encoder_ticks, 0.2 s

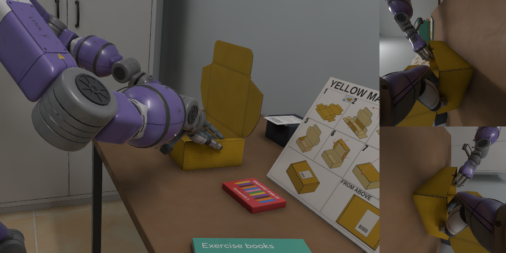R joints 57 44 -55 95 54 -20 -69, 579 -119 821, 80 -1 -59, 2 100 1, 4, tips 11 36 124, 20 55 126, 4 56 125, -12 52 122. L joints 66 47 -70 94 47 -14 -55, 580 118 821, 81 0 -59, -1 100 -1, 4, tips 11 -34 123, 20 -53 125, 4 -54 125, -13 -49 122. Torso joints 439. Base. Camera 127 -962 1172, 39 87 -31, 92 -38 8
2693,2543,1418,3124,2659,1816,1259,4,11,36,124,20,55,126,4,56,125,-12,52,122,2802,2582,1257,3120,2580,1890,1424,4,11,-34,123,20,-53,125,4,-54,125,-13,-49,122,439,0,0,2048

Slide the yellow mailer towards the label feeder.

2697,2549,1422,3138,2658,1794,1271,0,19,57,116,21,44,121,4,51,123,-12,49,121,2806,2588,1259,3133,2583,1872,1431,0,17,-54,117,20,-41,120,5,-48,122,-12,-46,120,438,0,0,2048
